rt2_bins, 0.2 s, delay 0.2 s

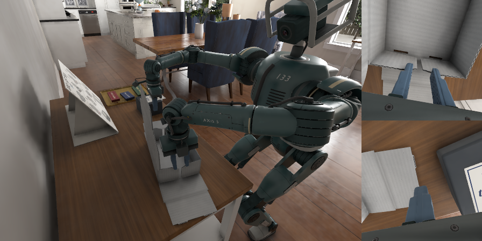R 528 -273 74, 1 5 -100, 4 -100 -5, 0. L 529 131 78, -8 0 -100, -100 2 8, 31. Base. Camera 681 558 551, -28 -79 -55, -95 32 2

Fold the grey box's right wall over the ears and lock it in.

0 128 127 116 128 128 128 255 128 128 128 128 128 128 175 128 128 128
